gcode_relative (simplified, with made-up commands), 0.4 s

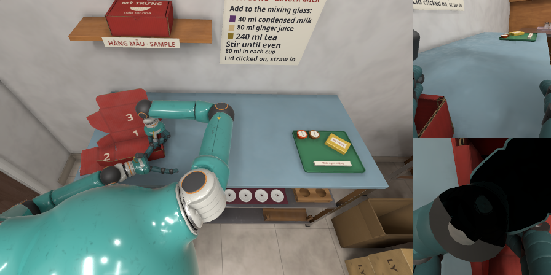R 480 -135 25, 1 -11 -99, -3 99 -12, 4, tips 0 -10 143, 12 11 146, -12 11 146. L 362 -159 82, 25 -96 -11, -97 -24 -10, 126, tips 0 80 142, 12 -79 144, -12 -81 143. Base. Camera -121 -193 833, 57 -16 -80, -24 -97 2

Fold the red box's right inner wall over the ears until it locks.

T1 G91 G1 X0.0 Y0.0 Z0.0 A0.0 B0.0 C0.0 S7.0
T1 M100 (thumb) 0.0 -23.2 11.3
T1 M100 (index) 0.0 19.8 8.5
T1 M100 (middle) 0.0 22.7 10.5
T2 G91 G1 X0.6 Y0.5 Z22.1
T2 M100 (middle) 0.0 2.1 0.2
